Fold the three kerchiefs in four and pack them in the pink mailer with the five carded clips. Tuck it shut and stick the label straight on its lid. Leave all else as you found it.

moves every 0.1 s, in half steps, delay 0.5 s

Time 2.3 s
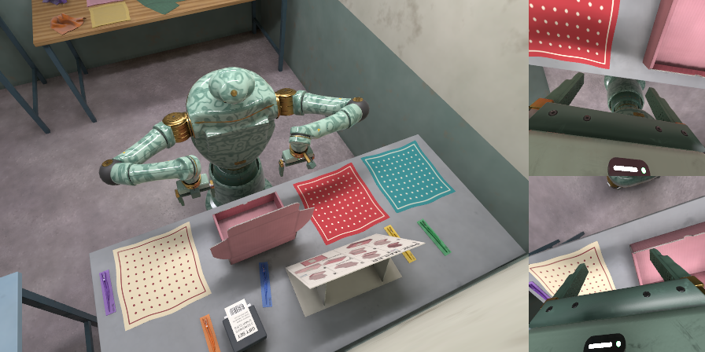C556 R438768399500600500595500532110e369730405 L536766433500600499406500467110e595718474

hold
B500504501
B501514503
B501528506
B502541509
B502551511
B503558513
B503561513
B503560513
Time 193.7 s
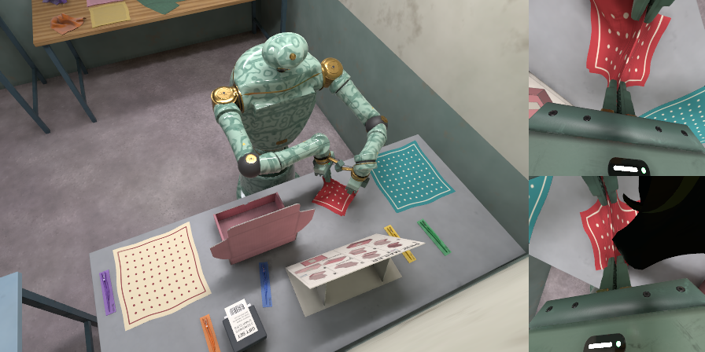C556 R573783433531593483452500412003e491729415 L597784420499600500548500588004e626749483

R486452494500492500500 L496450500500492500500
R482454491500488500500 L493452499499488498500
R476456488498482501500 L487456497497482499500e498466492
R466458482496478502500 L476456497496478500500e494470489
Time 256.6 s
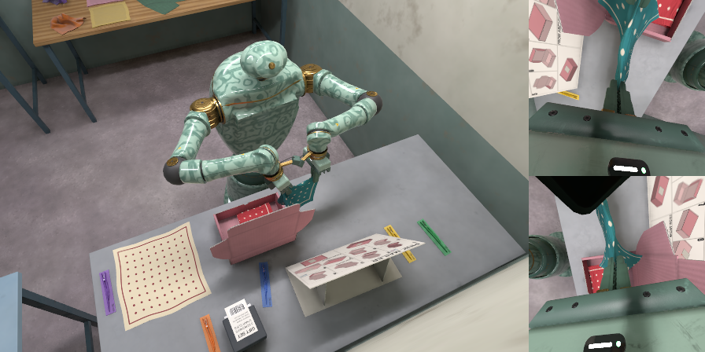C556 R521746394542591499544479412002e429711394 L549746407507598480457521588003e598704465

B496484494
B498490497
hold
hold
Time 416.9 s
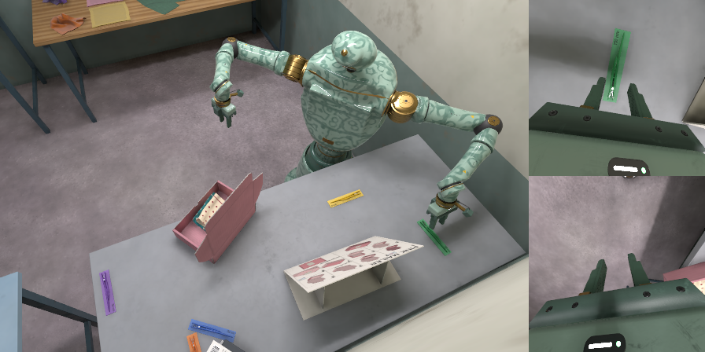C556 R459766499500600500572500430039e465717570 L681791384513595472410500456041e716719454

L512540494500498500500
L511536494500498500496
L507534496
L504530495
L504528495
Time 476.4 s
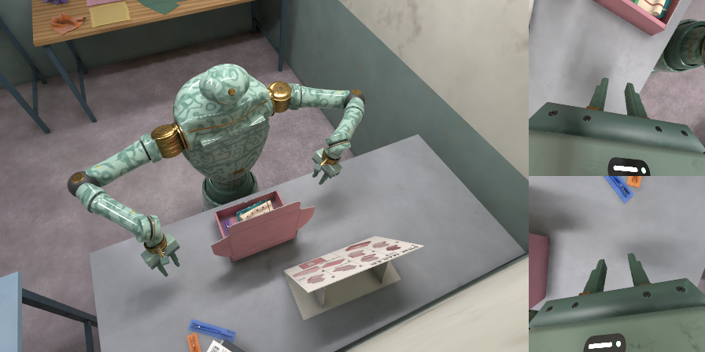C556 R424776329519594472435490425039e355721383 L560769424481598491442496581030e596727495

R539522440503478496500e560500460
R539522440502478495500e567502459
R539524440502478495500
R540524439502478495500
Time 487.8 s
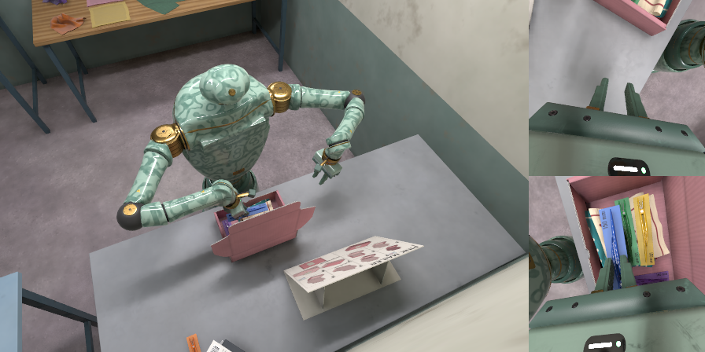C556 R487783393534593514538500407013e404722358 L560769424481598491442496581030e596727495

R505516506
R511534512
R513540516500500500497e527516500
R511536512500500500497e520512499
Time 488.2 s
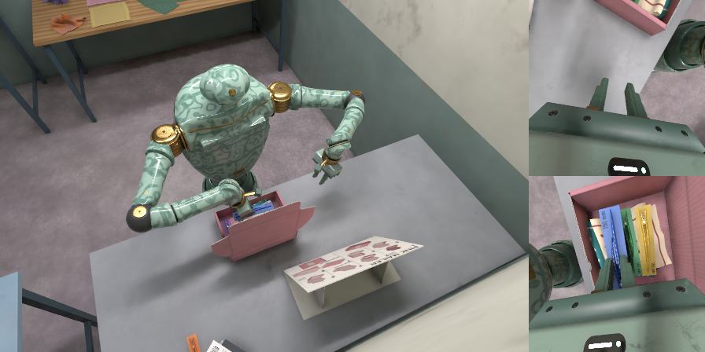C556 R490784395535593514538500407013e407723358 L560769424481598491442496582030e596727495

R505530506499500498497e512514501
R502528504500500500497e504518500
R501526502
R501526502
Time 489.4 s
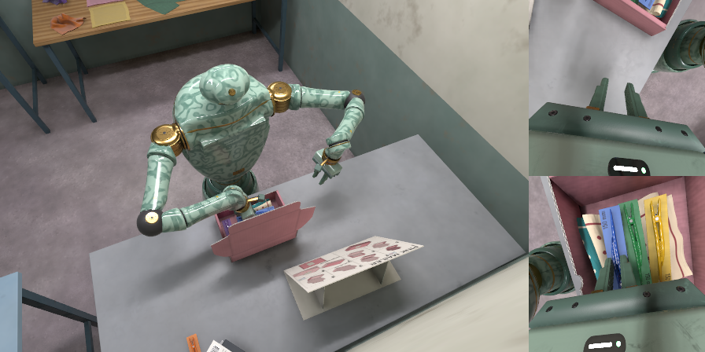C556 R493800397534593515538500407013e413732358 L560769424481598491442496581030e596727495

R500500500499500498497
R498500501500500500497
R498500501500500500497
R500502500
R500504500500500500503
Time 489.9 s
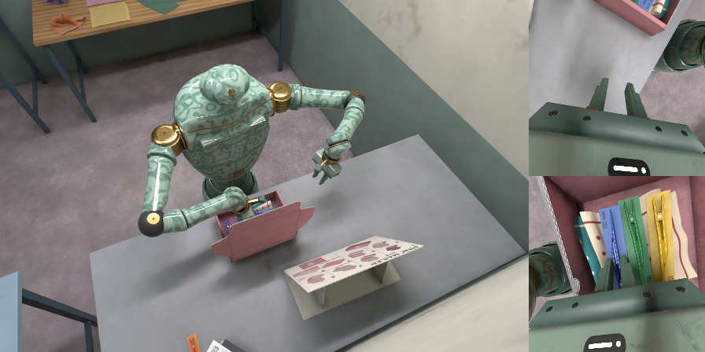C556 R493802397534593514538500407013e413733358 L560769424481598491442496581030e596727495

hold
R500502500500500500510
R500500500
hold
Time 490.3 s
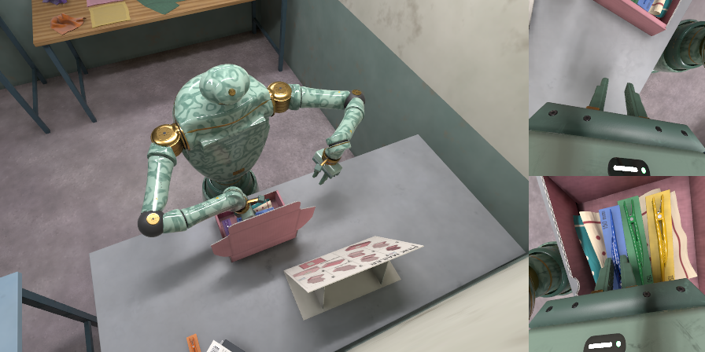C556 R493802397535593514538500407013e412733358 L560769424481598491442496581030e596727495

hold
R496476500
R493454499
R488444495
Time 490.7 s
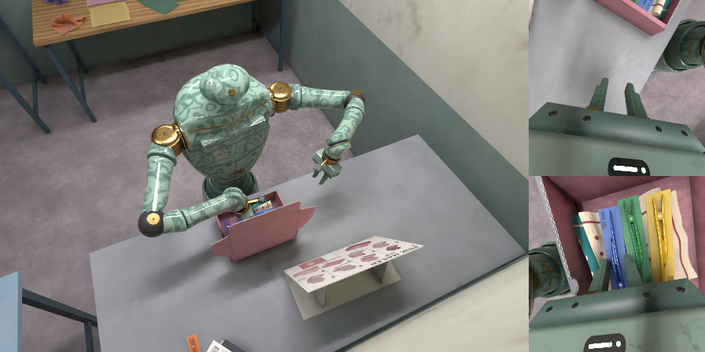C556 R493802397535593514538500407026e412733358 L560769424481598491442496581030e596727495

R483448493
R478452491
R471458488501502502500
R457460482501504502500
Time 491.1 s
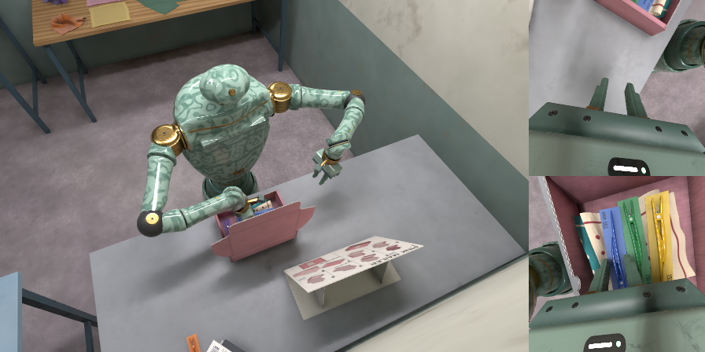C556 R493798397535593514538500407026e411731358 L560769424481598491442496581030e596727495

R442462476501506502497
R425464469503506501500
R411466463504506503500
R405472459502506504500
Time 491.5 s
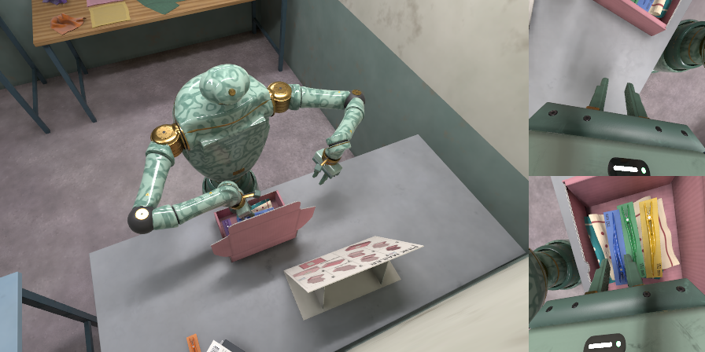C556 R489789396535593514538500407026e407726358 L560769424481598491442496581030e596727495

R405476459501508502497
R408482462501514502500
R415488461500524500497
R417492462500532500500
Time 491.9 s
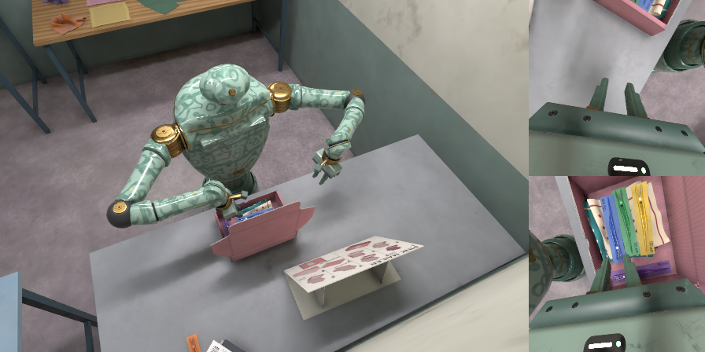C556 R473780389535593514533502406023e385721363 L560769424481598491442496581030e596727495

R417492462499536498497
R418494463497536499500
R418494463497538499497
R420496463497538499500
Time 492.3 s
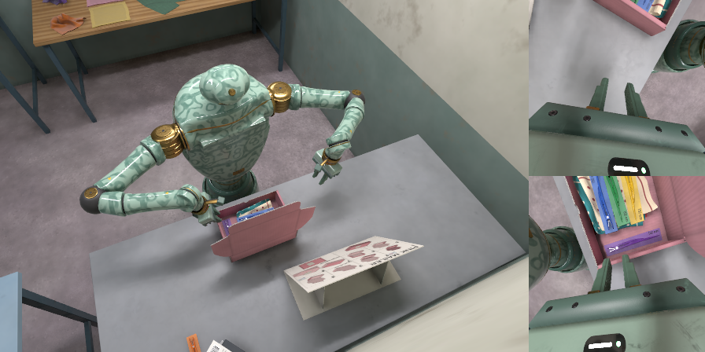C556 R454776382537592511523502403017e363721376 L560769424481598491442496581030e596727495

R420496463497538499497e455520584
R423498463497538499500e463526577
R425498464499538498497
R428498465498536496500
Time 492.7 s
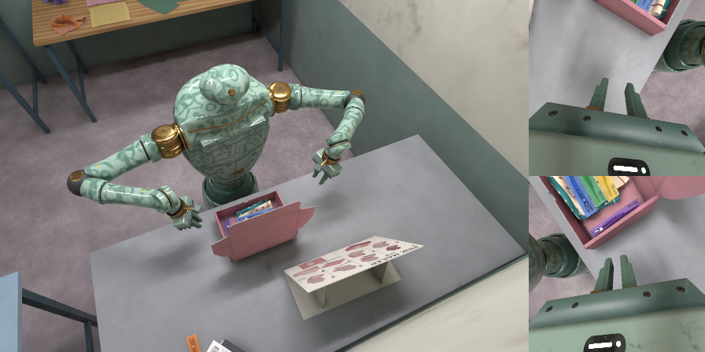C556 R437774374540592500497501400011e347724395 L560769424481598491442496581030e596727495

R431500466495536496500
R432500465495536496500
R432498465495538496500e492514554
R435498466495538496500e493516548
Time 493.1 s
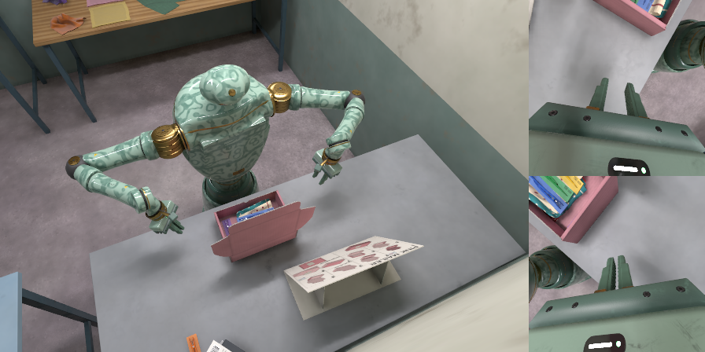C556 R423774368540591489474500404000e340727408 L560769424481598491442496581030e596727495

R437500465497538495500e497514538
R440500466497536495500e497512533
R444500470495534496500
R463500481496522497500
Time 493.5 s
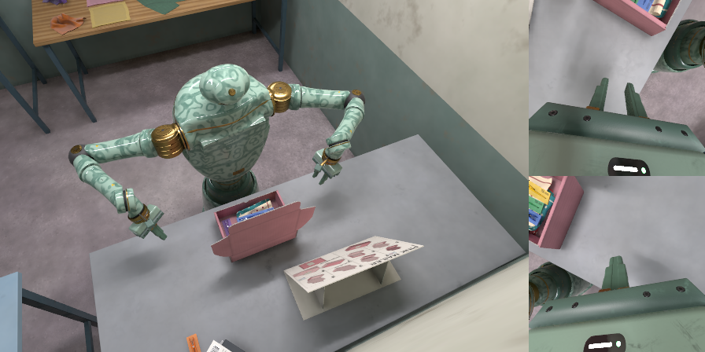C556 R407773360538589475446499416000e336731425 L560769424481598491442496581030e596727495

hold
hold
hold
hold
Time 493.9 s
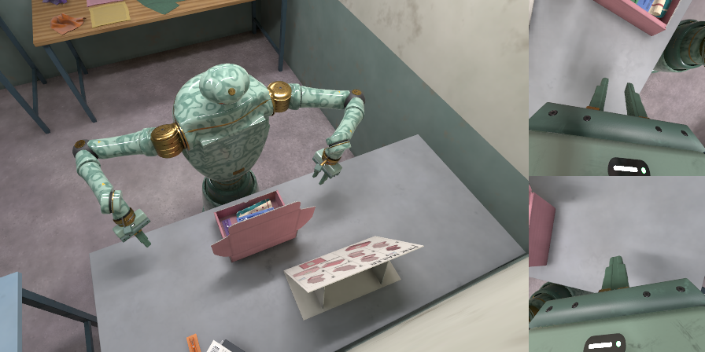C556 R394773353534587463426500432000e336733432 L560769424481598491442496581030e596726495

hold
B500498502
B499492509
B498483519
B497473529
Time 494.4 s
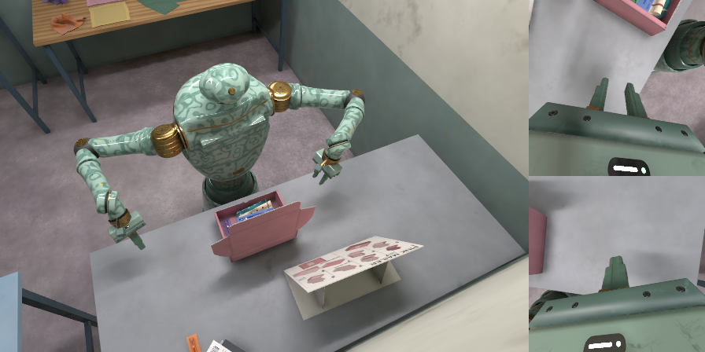C556 R392774352532587462424500435000e336734433 L560769424481598491442496581030e596726495

B496465537
B495459544
B495454550
B495450554
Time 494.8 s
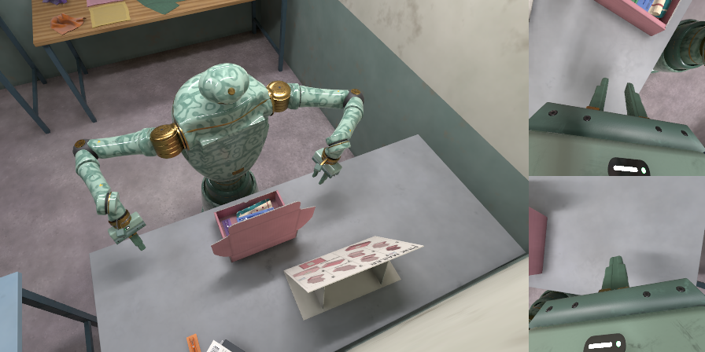C556 R393773350533587463426500433000e334733429 L558769425481598490440496580030e593726497

B495449555
B495450554
B496452551
B496456547
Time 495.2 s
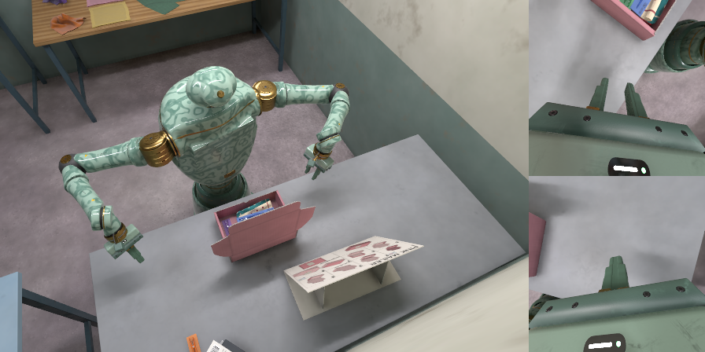C556 R395774336538587467434500425000e327733407 L550769431483598488431496572030e575726507

B496462541
B496469534
B497478525
B499487514
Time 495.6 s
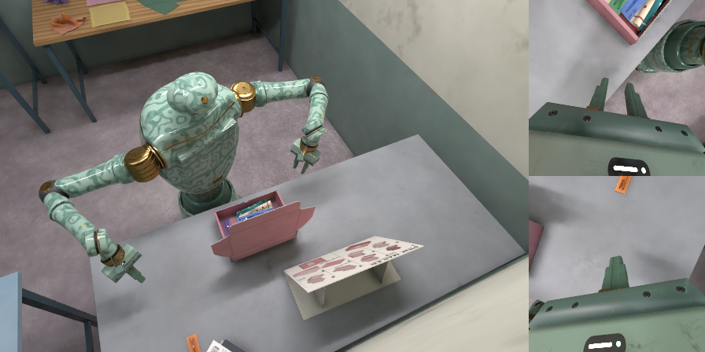C556 R400774319542587473447500415000e322733379 L538769437485598486420497560030e551726516

hold
hold
hold
hold
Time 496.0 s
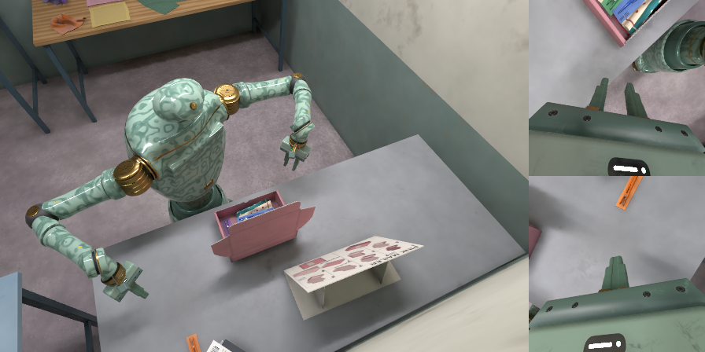C556 R405774308545587478456500410000e321733360 L530769440487598484415497552030e535726520

hold
hold
hold
R520504474499500498500
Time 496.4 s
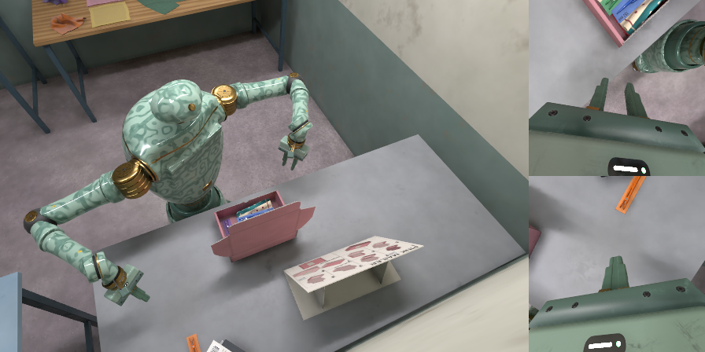C556 R406774308545587478457500410000e321733359 L530769441486598484414496551030e534726520

R540508446497502495500
R551510433497502495500
R551510433497502495500e541496440
R549508434495502494500e543496444
R550508431495502494500e544490446
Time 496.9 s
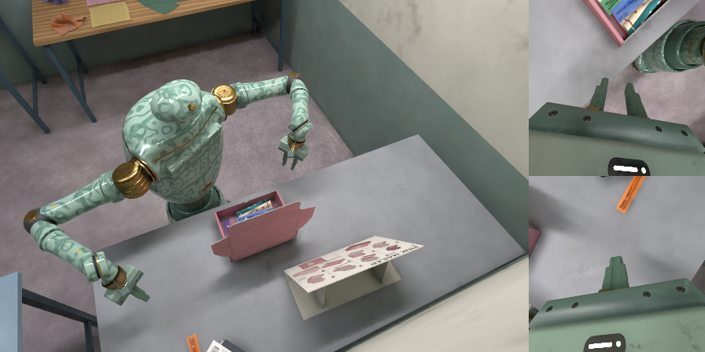C556 R406774307545587478457500410000e322733357 L529769441486598484414496551030e534726520

R551508433496502493500e546488449
R549510434496502493500
R549508434495504494500
R549508434495504494500
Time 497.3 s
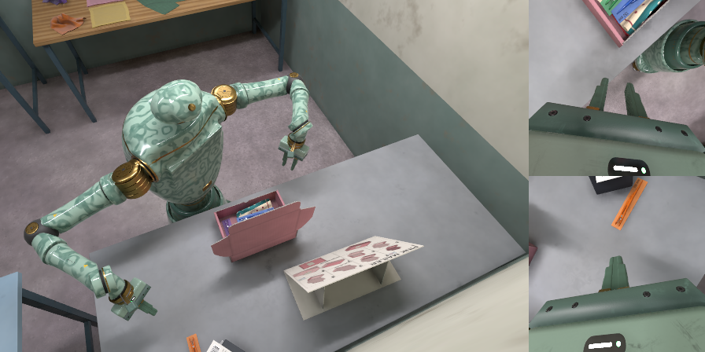C556 R416776294548585476456500410000e330732344 L529769440486598484414496551030e534726520

R551508433496502493500
R549510434496502493500
R551510433496502493500
R549510434497502495500
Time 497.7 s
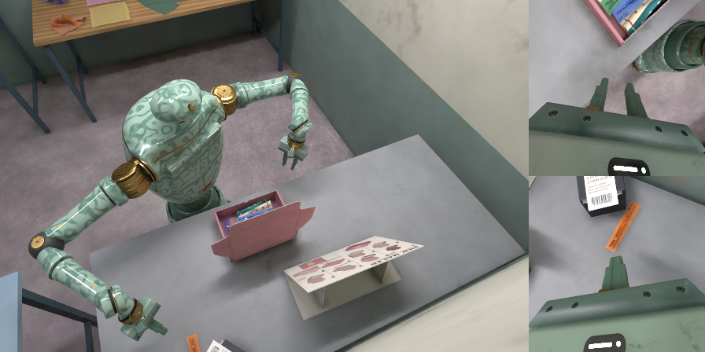C556 R426778280551582474454500411000e340728333 L530769440487598484414496551030e534726520

R551510433495502496500
R552510435495502494500
R552510435496502493500
R547510438496502493500
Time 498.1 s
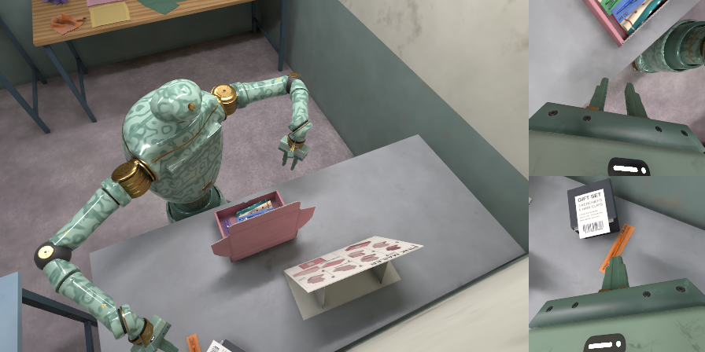C556 R436780266554579471453500412000e353723324 L529769440487598484414496551030e534726520

R529506460
R510502484
hold
R500498500
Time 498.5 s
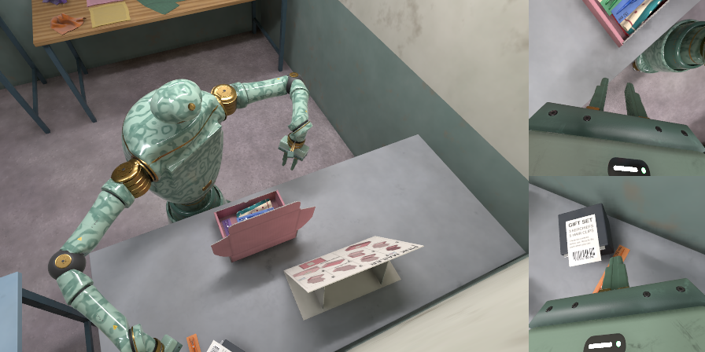C556 R445782253556577469452500412000e365721319 L530769440487598484414496551030e534726520

hold
hold
hold
R501498502
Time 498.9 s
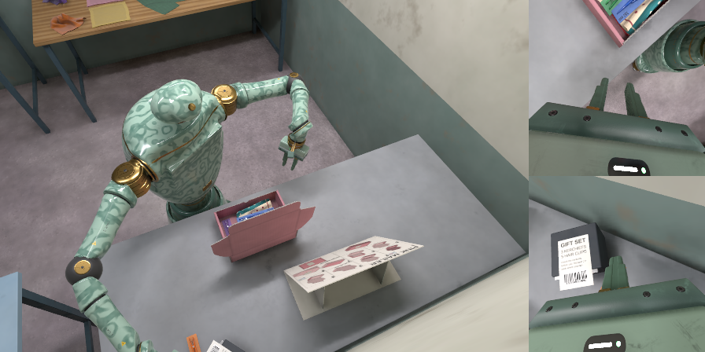C556 R451784245558574467451500413000e375722316 L530769440486598484414496551030e534726520

hold
hold
hold
R517514498
R534528496
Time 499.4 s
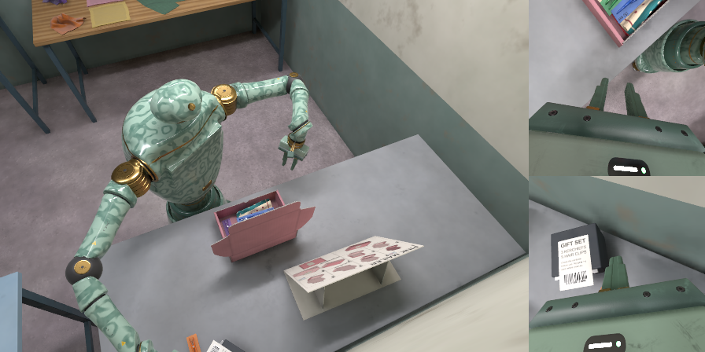C556 R451783245558574467451500413000e375722316 L529769440486598484414496551030e534726520

R540534495
R537530494500502500500
R533526494
R532524492
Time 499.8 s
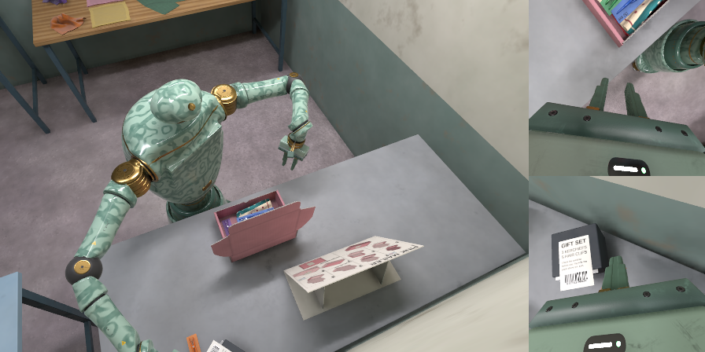C556 R451783245558574467451500413000e375722316 L529769440486598484414496551030e534726520

R529524492
R528524490
R526522489
R524518490
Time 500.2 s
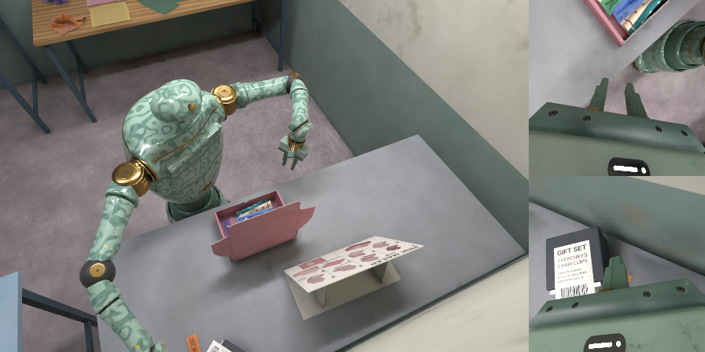C556 R460790243558574467451500413000e384725315 L529769440487598484414496551030e534726520

R518512495
R514506502
R509500509500502500500
R503498514500504500500
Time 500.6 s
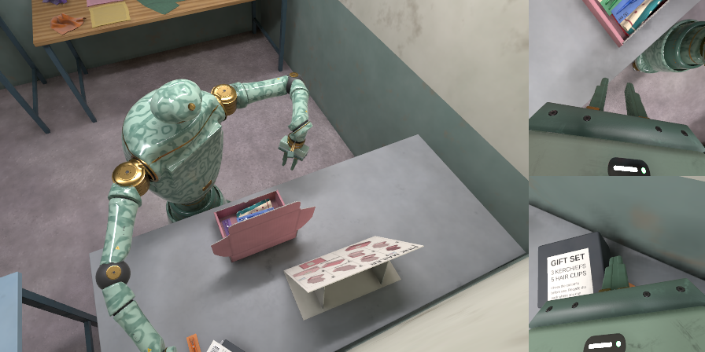C556 R466795241558574467451499413000e396731315 L530769440487598484414496551030e534726520

R502498521500506500500e481474494
R503498528500508500500
R505498531500510500500
R507498535502510499500
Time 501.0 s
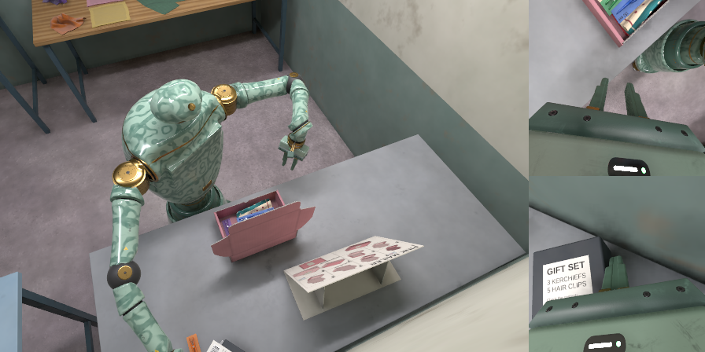C556 R469797240558574466450499413000e399733316 L529769440486598484414496551030e534726520

R505498536502510499500
R508500537500510500500
R510498537500510500500e500466500
R511500539503510501500e505466502
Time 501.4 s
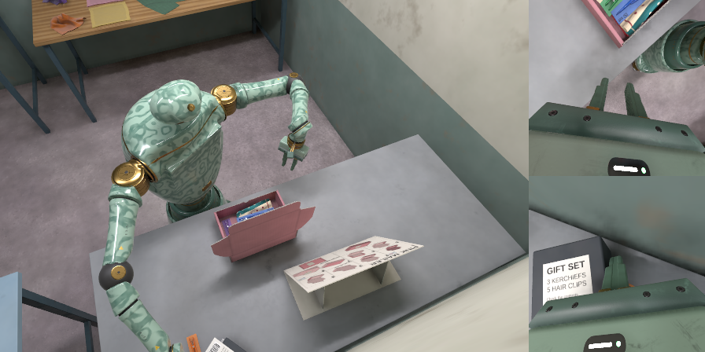C556 R468797243555574462445499417000e395728315 L529769440487598484414496551030e534726520

R511500539503508501500e507470501
R513500538500508500500e510472502
R514500540500508500500
R516500539500506500500
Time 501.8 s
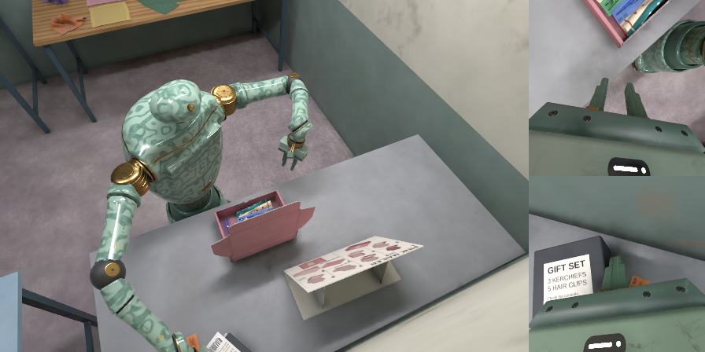C556 R467797247553574458439499421000e393723314 L529769440487598484414496551030e534726520

R516500530500504500500
hold
hold
R513498511
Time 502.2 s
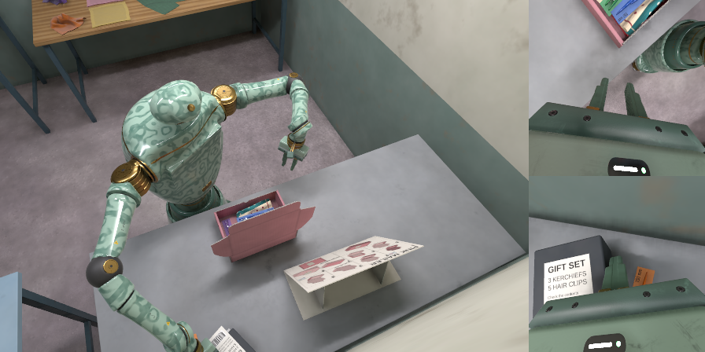C556 R466797251549574454432500427000e393717315 L529769440487598484414496551030e534726520

hold
R510498511
R510500520501500502500
R510500528500506500500
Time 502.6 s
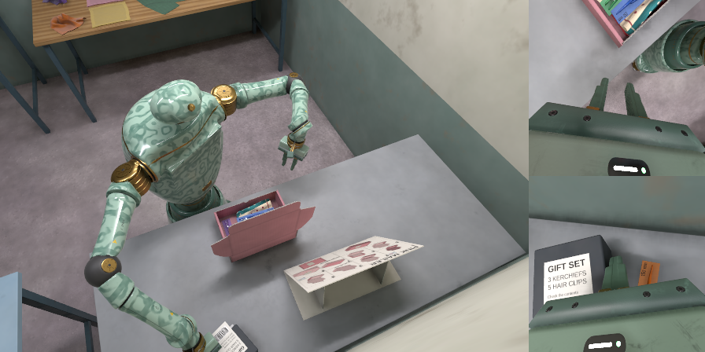C556 R467797255547574452429500429000e393716315 L529769441487598484414496551030e534726521

R509500536500508500500
R513500538500510500500
R516500539500510500500e493514499
R518500540500510500500
R520500539500508500500
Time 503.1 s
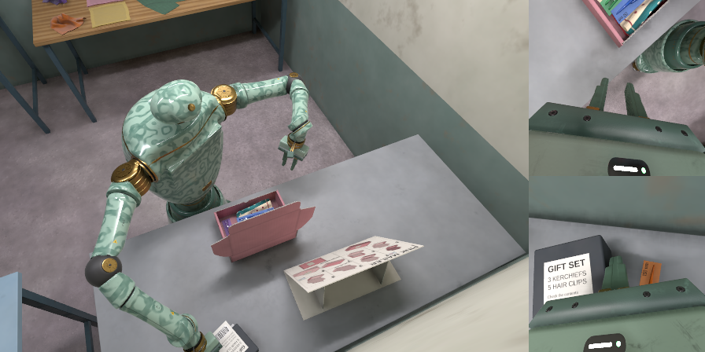C556 R467797256546574452428500431000e392716315 L529769440487598484414496551030e534726520

R522500538500508500500
R522500538502506499500e506510499
R525500539500506500500e504510500
R525500539500506500500e509508500
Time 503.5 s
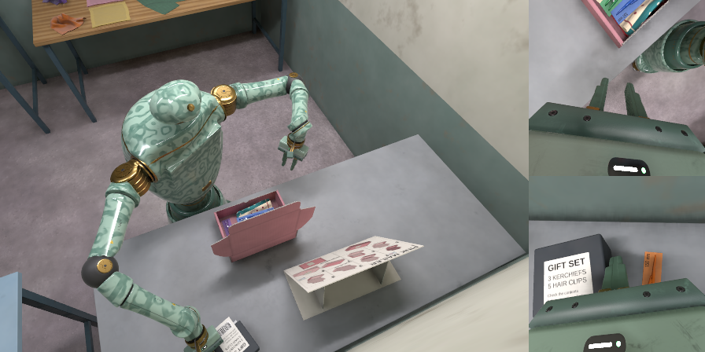C556 R466797259542574448423500437000e390717314 L529769440487598484414496551030e534726520

R525500539500506500500e513508500
R526500538500506500500
R526500538500506500500
R528500537500504500500
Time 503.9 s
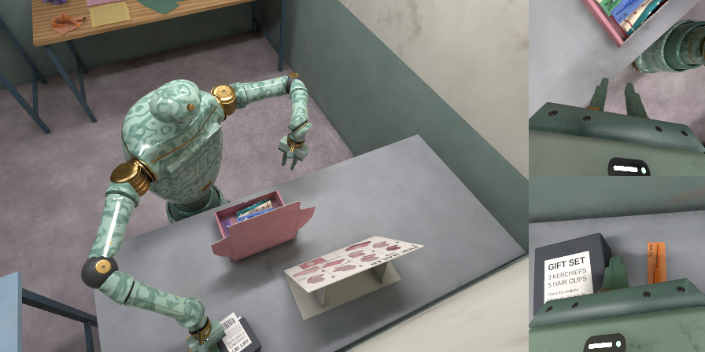C556 R467797264537574444417500444000e389719314 L529769440487598484414496551030e534726520

R527500535501504502500
R527500535501506502500
R528500533500506500500
R526500525
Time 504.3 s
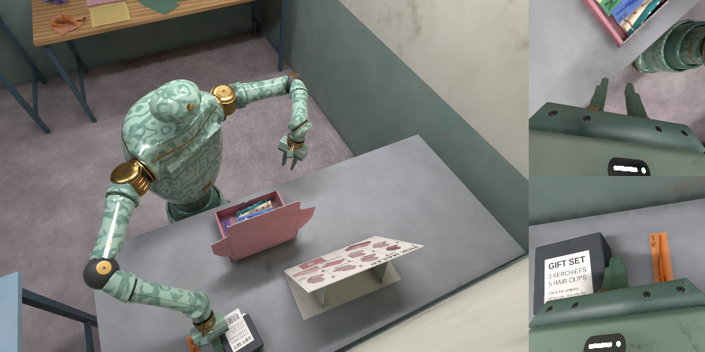C556 R468797269533574441412500452000e391720314 L529768440487598484414497551030e534726520

hold
hold
hold
hold
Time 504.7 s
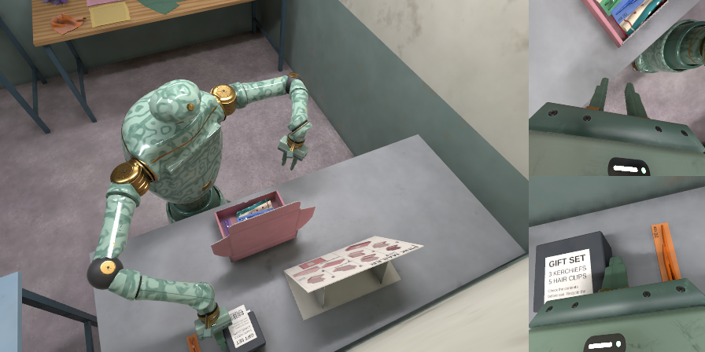C556 R470797274528574439409500458000e394720314 L529768440487598484414497551030e534726520

R500496509
R487492509
R472488508
R462488501503500501510
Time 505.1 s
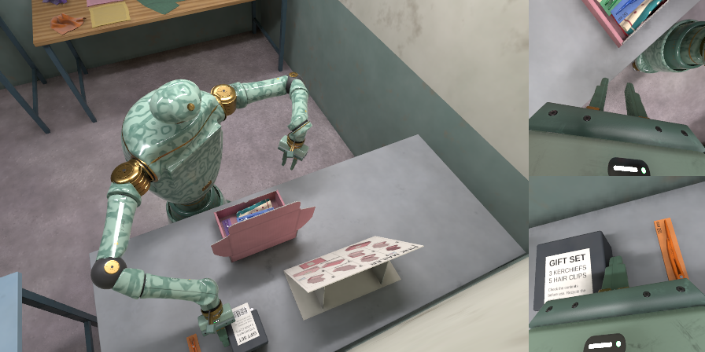C556 R471797275528574439409500459000e395720314 L529769441487598484414497551030e534726520

R458490497510502506500
R455492496518504509519
R453490497523504510500
R448490495526504511511
